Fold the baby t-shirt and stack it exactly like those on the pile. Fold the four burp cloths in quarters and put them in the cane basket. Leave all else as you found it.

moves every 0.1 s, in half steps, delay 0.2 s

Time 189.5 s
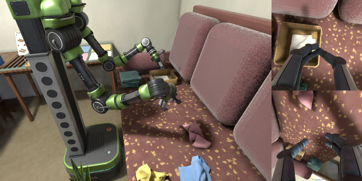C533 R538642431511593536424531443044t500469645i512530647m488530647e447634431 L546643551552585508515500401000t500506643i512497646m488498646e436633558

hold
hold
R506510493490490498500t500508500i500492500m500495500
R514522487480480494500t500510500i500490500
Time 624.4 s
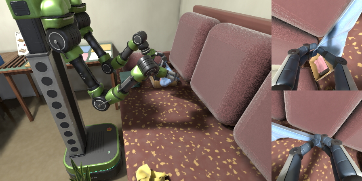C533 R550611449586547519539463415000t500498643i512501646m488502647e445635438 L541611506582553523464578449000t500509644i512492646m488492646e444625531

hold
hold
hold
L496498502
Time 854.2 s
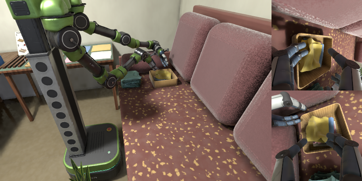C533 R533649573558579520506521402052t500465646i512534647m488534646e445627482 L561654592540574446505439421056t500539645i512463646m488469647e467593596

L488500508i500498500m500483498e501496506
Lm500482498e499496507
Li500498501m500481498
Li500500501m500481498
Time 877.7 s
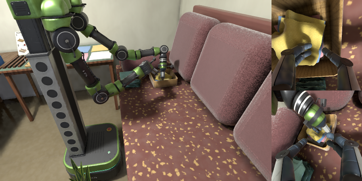C533 R530644545554559561554531422052t500465646i512534647m488534646e435638458 L549673560502600505489505401026t500522645i512479646m488479646e464613564

hold
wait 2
L497498497
hold
hold
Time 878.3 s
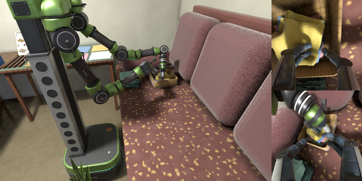C533 R530644545554559561554531422052t500465646i512534647m488534646e435638458 L549673560502600505489505401026t500522645i512479646m488479646e464613563

hold
L499482498t500507500i500494500m500494500
L498466501t500515500i500485500m500486500
L499454503t500519500i500481500m500481500
L500452504i500486500m500486500
L504454514497498497500
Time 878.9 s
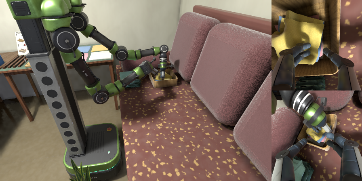C533 R530644545554559561554531422052t500465646i512534647m488534646e435638458 L549670560502600505489505401045t500532646i512470647m488470647e463613563

L510454522493498494500
L514456531491496491500
L516456535491496491500
L517458536491496489500
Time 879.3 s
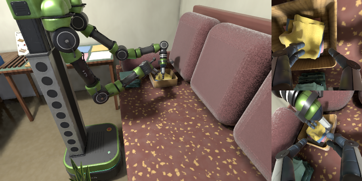C533 R530644545554559561554531422052t500465646i512534647m488534646e435638458 L550663562504600503490503401065t500542645i512460647m488460646e464612566

L517458536489496490500
L517462543489496490500
L520464550488496488500
L522468554488494488500
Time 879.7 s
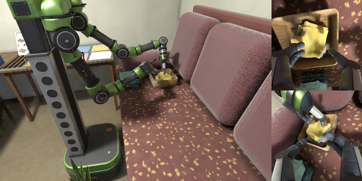C533 R530644545554559561554531422052t500465646i512534647m488534646e435638458 L553656568509600497492498400065t500542645i512459647m488459646e465610570

L523470555488494488500
L525470555488494488500
L522470554490494487500
L516478539493496490500
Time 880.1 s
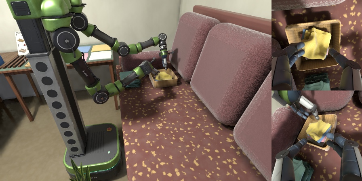C533 R530644545554559561554531422052t500465646i512534647m488534646e435638458 L557652575515599492494492400065t500542645i512459647m488459646e466608574

hold
R499498498
hold
hold
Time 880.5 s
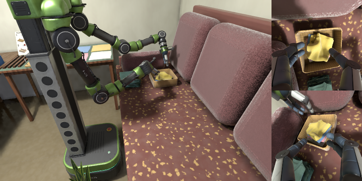C533 R530644545554559561554531422052t500465646i512534647m488534646e435638458 L560648582521597487496488401065t500542645i512459647m488459646e467605579

R486472473495506502500t500496500i500504500m500504500 L476470491505496491500t500504500i500496500m500496500
R474446448488512508500t500488500i500512500m500512500 L455444483509494481500t500512500i500487500m500487500
R463424427484518509500t500480500i500520500m500520500 L435422477512492473500t500520500i500480500m500480500
R460418417483520512500t500475500i500525500m500525500 L427414474514492472500t500521501i500475500m500475500
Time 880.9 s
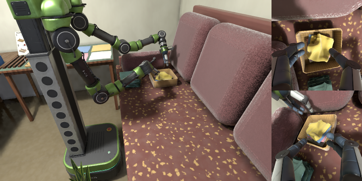C533 R530644544554559560553531421053t500464646i512535647m488535646e435638458 L560647583522597488497488401067t500543645i512459647m488459646e466606579

R464426411483522512500t500475500i500524500m500526500 L420420473512492473500t500518501i500479500m500479500
R470438404485522511500t500479500i500520500m500520500 L415432473511492475500i500486499m500487499
R472448400487522510500t500488499i500513499m500512499 L411442474509492476500t500508499
R472450399487520510500 L411444472509492476500t500505499m500498500
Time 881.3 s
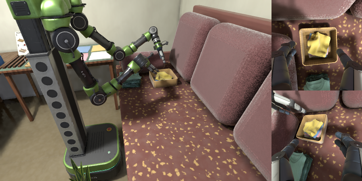C533 R524632532556567549543527414107t500437646i512561648m488562647e432639455 L549634579537593496500496400118t500567646i512432647m488432647e454619574

R472452399487520510500 L409446473509492476500
R472452399487520510500 L409446473509492476500
R472452399487522510500 L409446473509492476500
R474454404487520510500 L416450474508492479500
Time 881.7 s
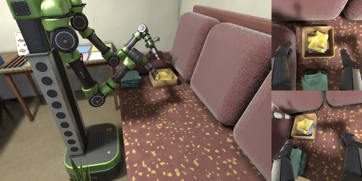C533 R519623513557574536530522407126t500425645i512574647m488573646e430640452 L534624575551586504505501400126t500575646i512426646m488426646e439631569

R481466429491514509500 L439462482504494485500
hold
L487492495
R498498496498502501500
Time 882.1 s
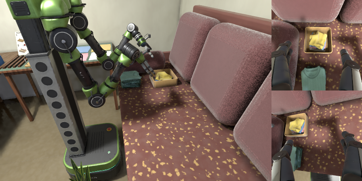C533 R515616499556579526520518404126t500425645i512574647m488574646e432639451 L522617571560579509509504401126t500575646i512426646m488426647e430635566

hold
hold
hold
hold
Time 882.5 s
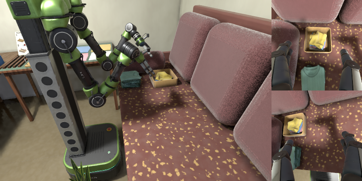C533 R515616498555579525519517403126t500425645i512574647m488574646e433639451 L521616571560579509510504401126t500575646i512426646m488426647e430635566

hold
hold
hold
hold
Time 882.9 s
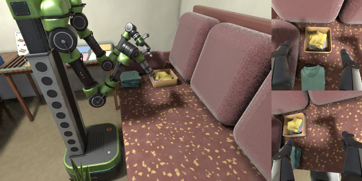C533 R515616498555580525519517403126t500425645i512574647m488574646e433639451 L521616571560579509510504401126t500575646i512426646m488426647e430635566

hold
hold
hold
hold
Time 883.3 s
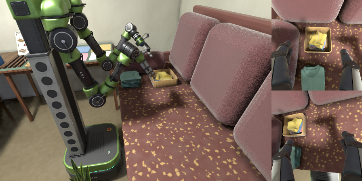C533 R515616498555580525519517403126t500425645i512574647m488574646e433639451 L521616571560579509510504401126t500575646i512426646m488426647e430635566

hold
hold
hold
hold
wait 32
done
